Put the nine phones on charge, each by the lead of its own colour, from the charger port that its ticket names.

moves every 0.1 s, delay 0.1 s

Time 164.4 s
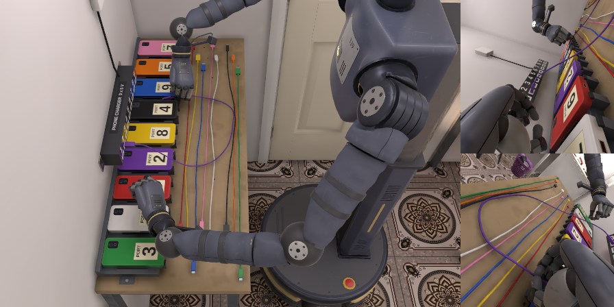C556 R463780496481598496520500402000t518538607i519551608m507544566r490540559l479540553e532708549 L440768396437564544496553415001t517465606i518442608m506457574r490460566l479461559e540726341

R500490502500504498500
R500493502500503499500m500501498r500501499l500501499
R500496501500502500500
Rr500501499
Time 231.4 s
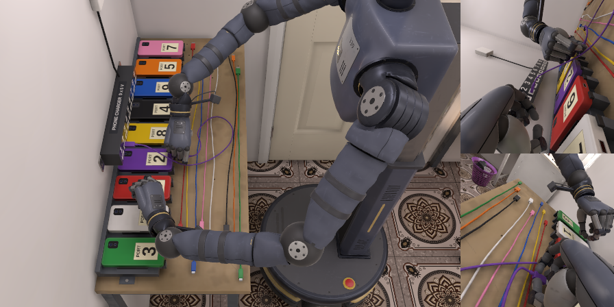C556 R468783434498599487497487401000t517536606i519557608m507545562r490543556l478542551e520717519 L440768396437564544496553415001t517465606i518442608m506457574r490460566l479461559e540726341

R496502496
hold
hold
R500500500
hold
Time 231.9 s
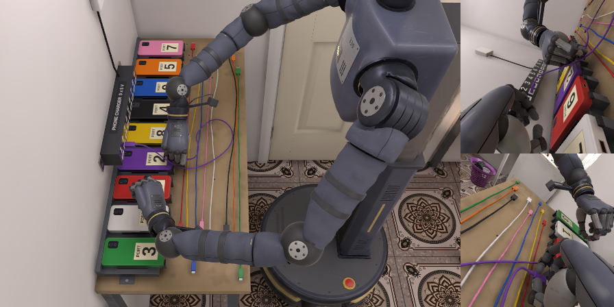C556 R466784432498599486497486401000t517536606i519557608m507545562r490543556l478542551e519718515 L440768396437564544496553415001t517465606i518442608m506457574r490460566l479461559e540726341

hold
R499500500501501500500
R498500500501502500500
R497500500501503501500
R497501500501503501500
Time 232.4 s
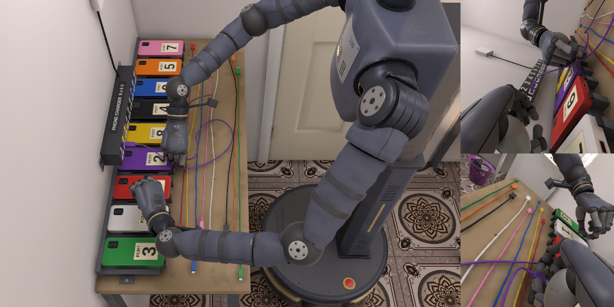C556 R465784432497599487495487401000t517536606i519557608m507545562r490543556l478542551e519718515 L440768396437564544496553415001t517465606i518442608m506457574r490460566l479461559e540726341

R497501500501502501500
R498500499501502501500
R499500499
hold
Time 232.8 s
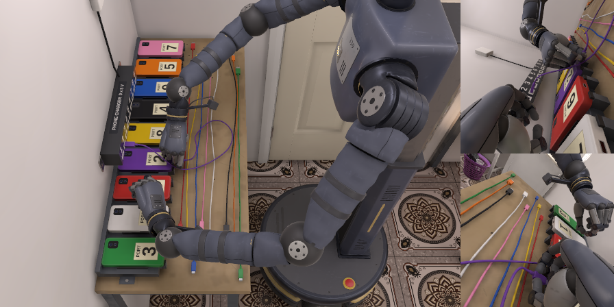C556 R464784432495599489492489401000t517536606i519557608m507545562r490543556l478542551e519717515 L440768396437564544496553415001t517465606i518442608m506457574r490460566l479461559e540726341

hold
R500500501499500501500
R499499501499501503500
R498499500500501503500
R496500500
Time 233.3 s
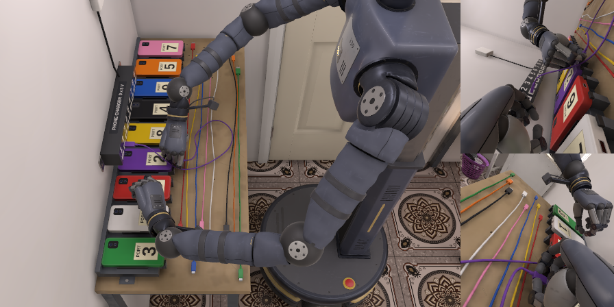C556 R464784432493599488492488401000t517536606i519557608m507545562r490543556l478542551e519718516 L440768396437564544496553415001t517465606i518442608m506457574r490460566l479461559e540726341

R496500500
R496500500t502511495i502489494
Rt502513493i502487492
Rt502515492i501486491
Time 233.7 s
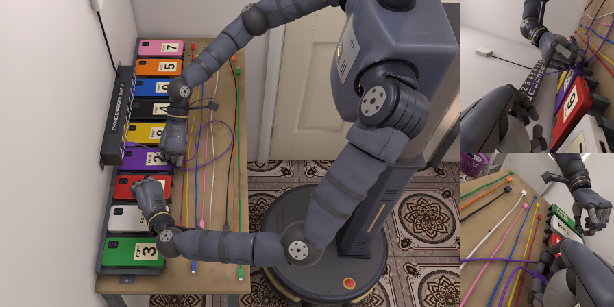C556 R463784432492599489492488401000t518535606i521556608m507545562r490543556l478542551e519718515 L440768396437564544496553415001t517465606i518442608m506457574r490460566l479461559e540726341

Rt502517490i500484489
Rt502519489i503482488
Rt502521488i504481487
R497500502
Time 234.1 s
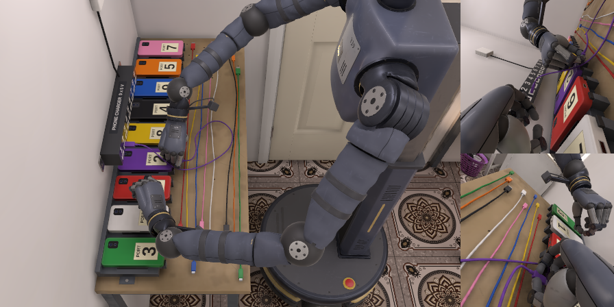C556 R463784432492599489492488401000t518536605i519556608m507545562r490543556l478542551e519718515 L440768396437564544496553415001t517465606i518442608m506457574r490460566l479461559e540726341

hold
R496500501
R494500501
R493500501
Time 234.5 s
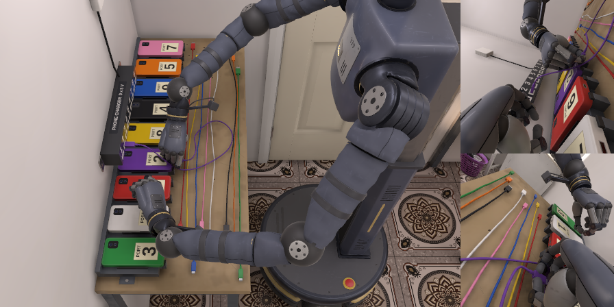C556 R463784432492599489492488401000t517537605i519556608m507545562r490543556l478542551e519718515 L440768396437564544496553415001t517465606i518442608m506457574r490460566l479461559e540726341

R492500501
hold
R493499501
hold
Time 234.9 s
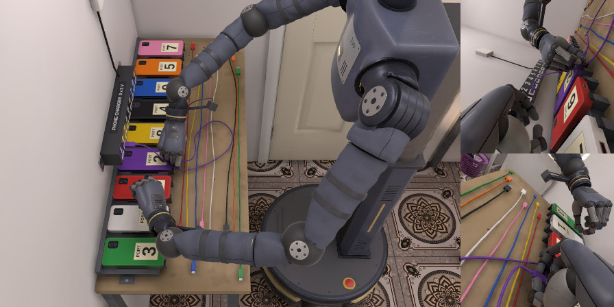C556 R462784432492599489492488401000t518536605i519556608m507545562r490543556l478542551e519718514 L440768396437564544496553415001t517465606i518442608m506457574r490460566l479461559e540726341

hold
R492500502
R491500502
R490499501
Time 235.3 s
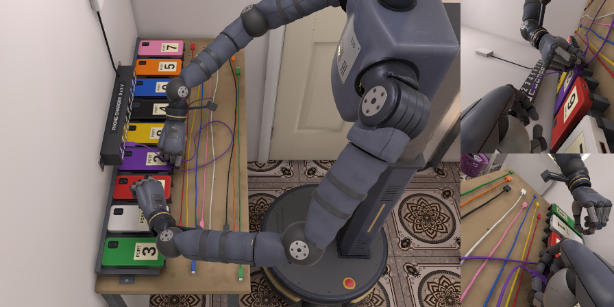C556 R462784432492599489492488401000t518536605i519556608m507545562r490543556l478542551e519718514 L440768396437564544496553415001t517465606i518442608m506457574r490460566l479461559e540726341

R491499501
R490499501
R489500501
hold
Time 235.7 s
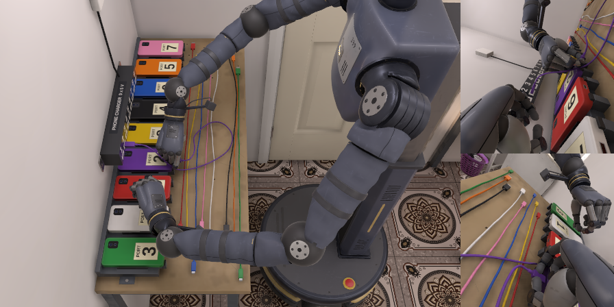C556 R461784432492599489492488401000t519536605i519556608m507545562r490543556l478542551e519717513 L440768396437564544496553415001t517465606i518442608m506457574r490460566l479461559e540726341

hold
hold
Re501503496
R491499501e506511492
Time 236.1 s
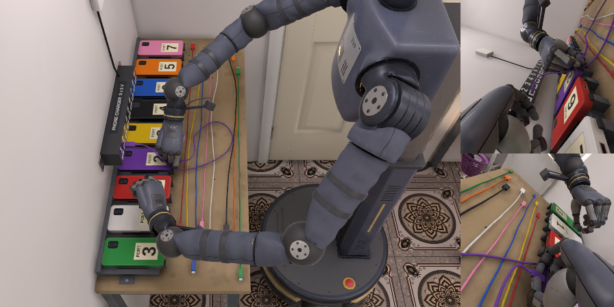C556 R461784432492599489492488401000t519536605i519556608m507545562r490543556l478542551e518717513 L440768396437564544496553415001t517465606i518442608m506457574r490460566l479461559e540726341

Re510515489
Re510515487
Re510514486
Re510513484
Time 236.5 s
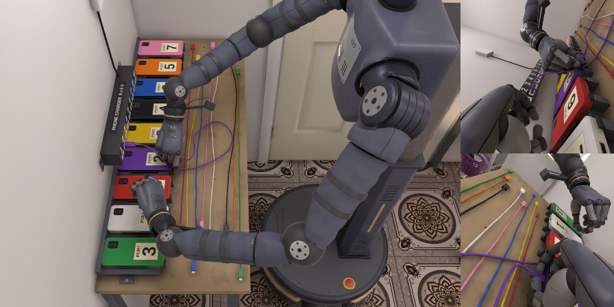C556 R461784432492599488492488401000t519536605i519556608m507545562r490543556l478542551e523724510 L440768396437564544496553415001t517465606i518442608m506457574r490460566l479461559e540726341

Re510512482
Re509511481
Re508510480
Re508508479
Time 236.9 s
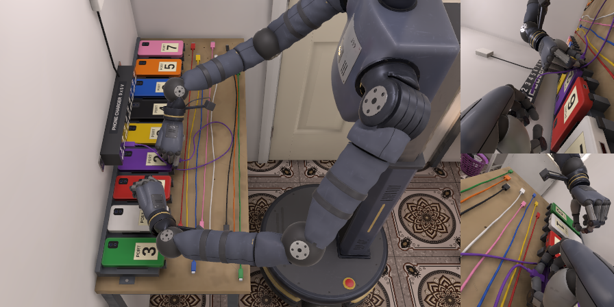C556 R461784432492599488492488401000t519536605i519556608m507545562r490543556l478542551e528730503 L440768396437564544496553415001t517465606i518442608m506457574r490460566l479461559e540726341

Re507506479
R491500501
hold
hold
